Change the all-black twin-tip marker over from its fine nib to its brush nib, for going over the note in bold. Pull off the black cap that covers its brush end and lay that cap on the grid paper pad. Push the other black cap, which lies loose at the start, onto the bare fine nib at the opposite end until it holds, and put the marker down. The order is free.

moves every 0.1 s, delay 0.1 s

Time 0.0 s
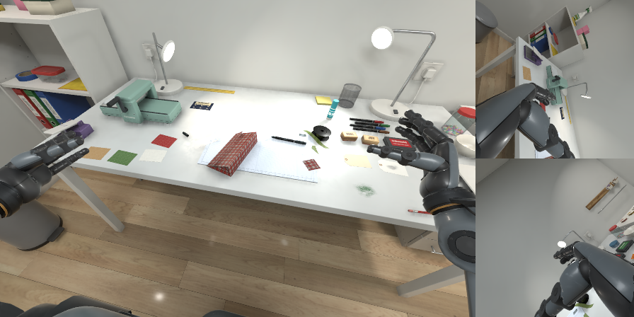C545 R578556330440496580578476558096t517487622i529606624m506607625r482607621e581613204 L410560328562493578568457441096t517513622i529394624m506393625r482393621e404581193

hold
Rm500498500
Rm500481499r501490501
Rm500456486r504458495
Ri500499500m500445464r505437468
Rm500460458r503450449
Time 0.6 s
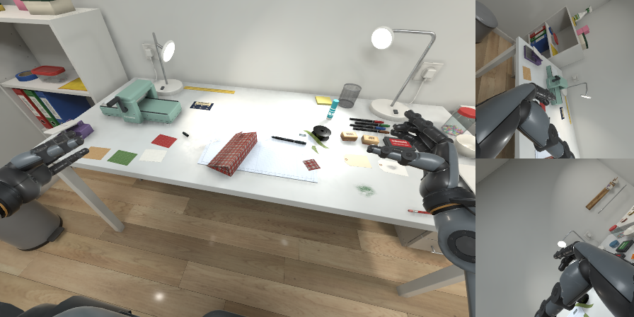C545 R578556330440496580578476558075t517487622i529605624m506553599r487549602e581613204 L410560328562493578568457441096t517513622i529394624m506393625r482393621e404581193

Rm500483470r501479455
hold
Rm500499494r500500492
Rm500500496
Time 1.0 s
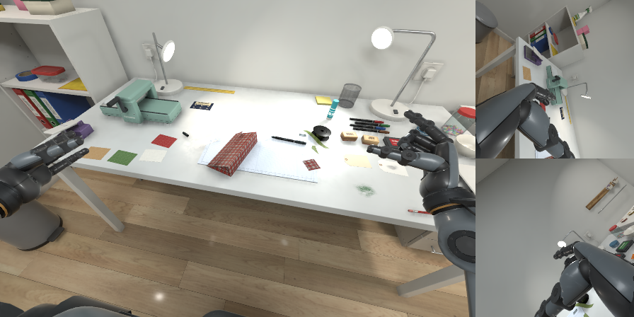C545 R578556330440496580578476558071t517487622i529605624m506544577r487540567e581613204 L410560328562493578568457441096t517513622i529394624m506393625r482393621e404581193

Rm500500497r500500499 Lm500502500
Lm500519499r501511502
Lm500544486r504542495
Li500501500m500554464r505563468
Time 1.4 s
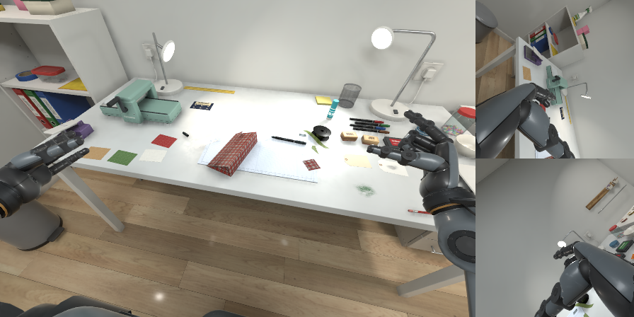C545 R578556330440496580578476558071t517487622i529605624m506544575r487540567e581613204 L410560328562493578568457441091t517513622i529394624m506417622r484411622e404581193

Lm500540458r503550450
Lm500517470r501522458
hold
Lm500501494r500501493
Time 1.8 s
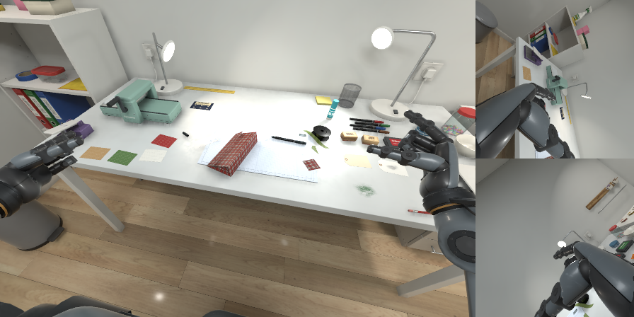C545 R578556330440496580578476558071t517487622i529605624m506544575r487540567e581613204 L410560328562493578568457441071t517513622i529395624m506456579r487460572e404581193

Ri500499501 Li500501501m500500496r500499495
R500501502499500499500t500506502i499489502 L498503503501500497500t500494502i499511502m500500497e504511505
R499502505498500498500t500511502i498484500 L496508508504500491500t500489502i498516500e513528512
R498504508497500497500t500512501i499487498 L495513514506499485500t500488501i499513498e519538518
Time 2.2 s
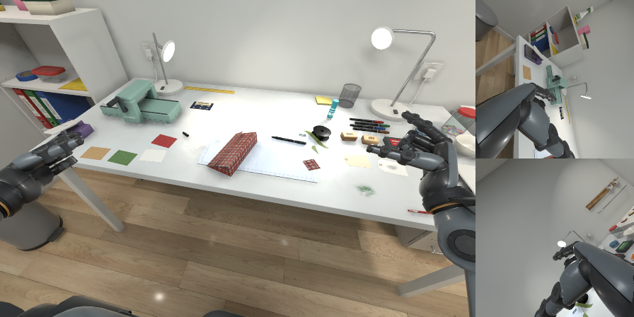C545 R578557332440499580578476558056t517495624i528591625m506544575r487540567e582613205 L409563331561484578564453440055t517505624i528409625m506456575r487460567e407587195

R498505510496499497500t500511499i499490492 L495517519508499480500t500489499i499510492e522539522
R498506511495499496500t500510494i499489486 L497515522509499476500t500490494i499511486
R497507512494500495500t500512486i499489487 L500511523509499474500t500488486i499511487e518530525
R497508514493500494500t500511485i499490492 L501508524509498473500t500489485i499510492e517526526
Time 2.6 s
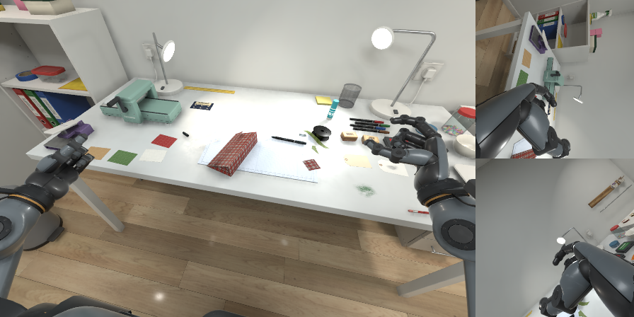C545 R577559336439508579576475560035t517509618i527578611m506544575r487540567e583614210 L408567339550456574548442434035t517491618i527422611m506456575r487460567e416603206

R497508516492499494500t500510490i499490498 L501506525508497473500t500490490i499510498
R496509518492499493500t500510496i499495500 L501504526507497473500t500490496i499505500e514520527
R496509519492499493500t500510499i500495500 L502504526507497472500t500490499i500505500e507514525
R496509519491499493500t500503499i499495498m500500499r500500499 L502505526506497472500t500497499i499505498m500500499r500500499e502510524
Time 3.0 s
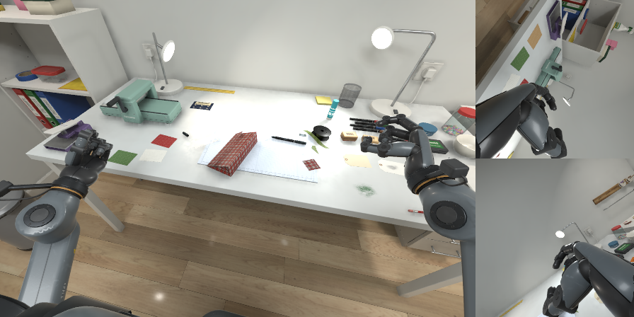C545 R575564345440525576572475565016t517523608i526568609m506544575r487540567e588613219 L407569352519429568521435427016t517477608i526432609m506456575r487459567e422612218

R496510518491499493500t500498500i500498500r500499500 L501506526503497472500t500502500i500502500m500501500e501509524
R495509518491499493500t500501500r500500501 L502506526502497471500t500499500m500501500e497507525
R496510519491499493500t500503500r500500501 L502508526502497472500t500497500e490504525
R496510519492499492500t500502499i500498499r500501500 L503509527501497472500t500498499i500502499e485501526
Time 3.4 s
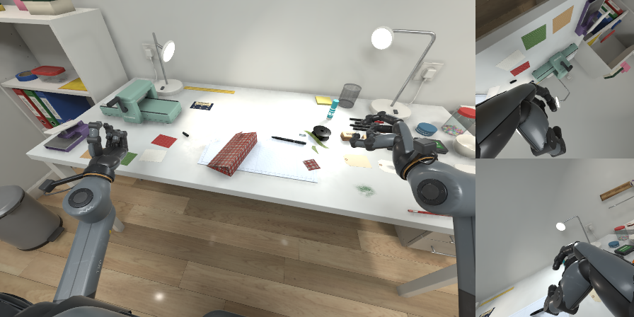C545 R573569352442539571569477569015t517524608i526567609m506544574r487540567e593610229 L407571362489425565499435424014t517476608i526433609m506457575r487460566e422616230

R496510518492499492500t501506498i500493497m500500498r500500497 L504512528499497471500t501494498i500507497m500500498r500500498
R495511518491499493500t500501500i500501500m500500501r500500499 L505512528499497471500t500499500i500499500m500499500r500500501
R495512518491500493500m500500501r500500501 L506513528497497472500r500500501
R496511518491500493500 L509514529496497472500
